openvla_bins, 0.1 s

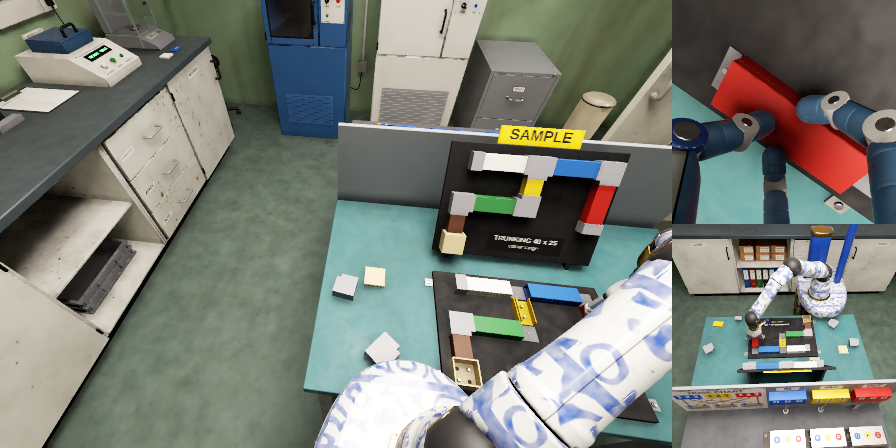R 638 247 706, 0 81 58, 7 -58 81, 27, tips 0 -16 144, 24 5 144, -23 4 145. Base. Camera 1599, 0 -66 -76

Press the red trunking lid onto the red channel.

128 127 127 128 128 128 21 128 125 129 131 130 129 124 130 129 128 128 128
